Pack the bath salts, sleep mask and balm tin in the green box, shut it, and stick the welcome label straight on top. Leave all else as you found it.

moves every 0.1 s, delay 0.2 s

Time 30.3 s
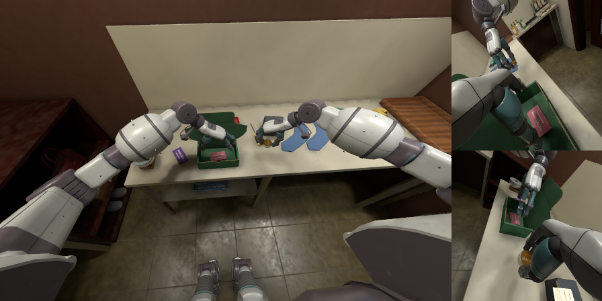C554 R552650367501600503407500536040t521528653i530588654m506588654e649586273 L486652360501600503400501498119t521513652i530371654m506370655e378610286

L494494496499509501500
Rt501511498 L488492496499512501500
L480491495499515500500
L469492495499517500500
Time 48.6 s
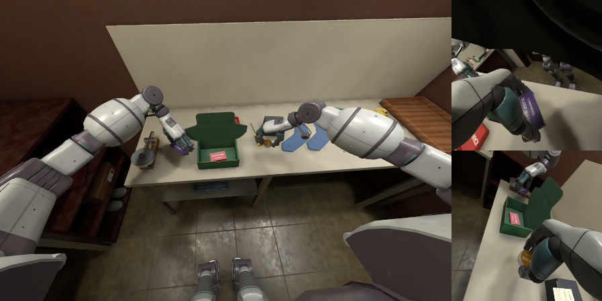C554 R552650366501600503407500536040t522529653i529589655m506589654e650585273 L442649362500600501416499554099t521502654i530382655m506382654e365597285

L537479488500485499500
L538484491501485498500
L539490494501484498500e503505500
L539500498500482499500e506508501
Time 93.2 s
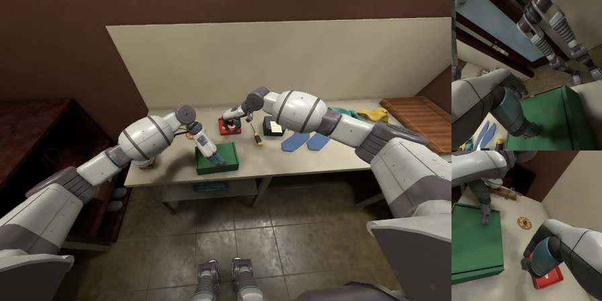C554 R506654391502600498411502545000t523545651i525571652m509554587e616589311 L483659350531594516444505583081t524493653i530392655m506391654e378610287

R524498498508515495500t499494501 L497489502493492499500
R526498497509516495500 L498491504493488500500t496499500
R527500497509517495500 L498495505493485500500t495499500
R528502497509517495500 L497497506493484500500
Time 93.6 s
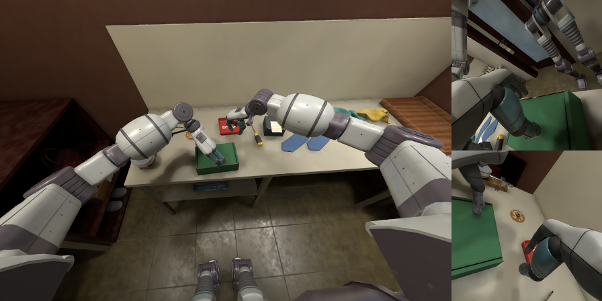C554 R515653391509599507422502562016t521533653i523583655m509555593e624588306 L482656350530595511435512575081t526493653i530392655m506391654e377609286

R528502497509516495500 L496497508494484500500
R528502497509516496500 L496497508494484500500
R528502496510516496500 L497496509494483501500
R529503495511516496500 L497495509494483501500
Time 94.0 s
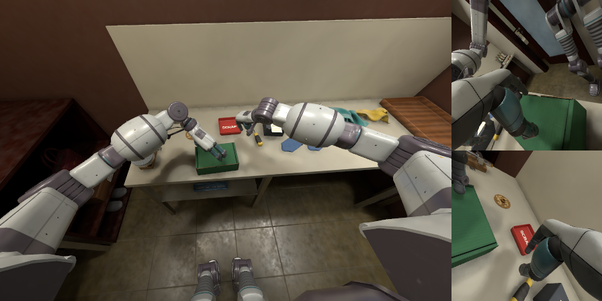C554 R529653390519597518442496581017t521532653i523583655m509555593e630590298 L481654353526596508417518552080t522492653i530392655m506391654e374610283

R527502496511515497500 L496494510494484500500
R526504496511515497500e508508484 L496495510494484500500e492496496
R526504497512515497500 L496494511495483501500
R525504497512515498500 L496493511495483501500
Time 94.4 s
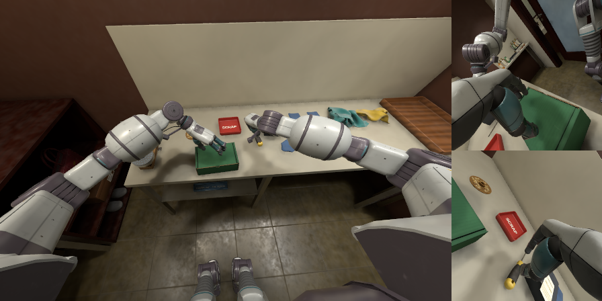C554 R540654389526593527459485590017t521532653i523583655m509555593e634594290 L479652357524597506407521531080t522492653i530392655m506391654e372609282

R524504497512515499500 L496493510495484501500
R523504497513515499500 L496494509495484501500
R522505497513515499500 L496494510495483502500
R521505498513514499500 L496494510495483502500
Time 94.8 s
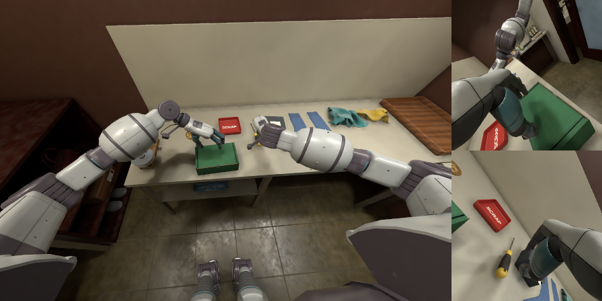C554 R551654388534586537480468593017t521532653i523583655m509555593e636599283 L477649362520598503402520506080t522492653i530392655m506391654e369607280

R520505499513514499500e495513492 L497493509496484501500
R519505499514514500500e494514493 L497494508497485501500
R518505499514513500500e493516493 L497495506497488501500
R518507499514513501500e492517493 L498497504498491501500
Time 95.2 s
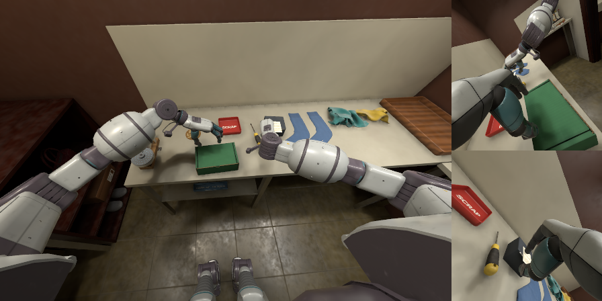C554 R560655388542578546499450587017t521532653i523583655m509555593e635605279 L476646366517599501403517480080t522492653i530392655m506391654e367606279

R518505499515513501500 L499498503499495501500
R518505499515512501500 L499499501
R517508501514511502500
R516510504514511502500
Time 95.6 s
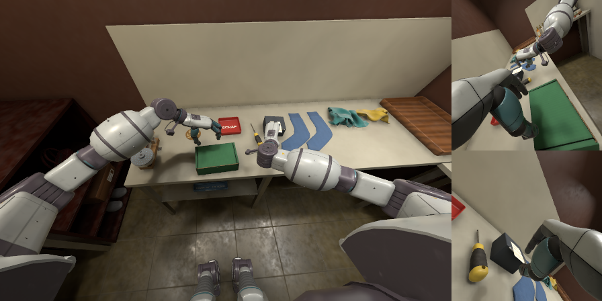C554 R568657387549569554515433573017t521532653i523583655m509555593e632612275 L475645367516599500405515471080t522492653i530392655m506391654e366605279

R512512509511508501500
R507514513506504500500
R503510511502502500500
R501505505
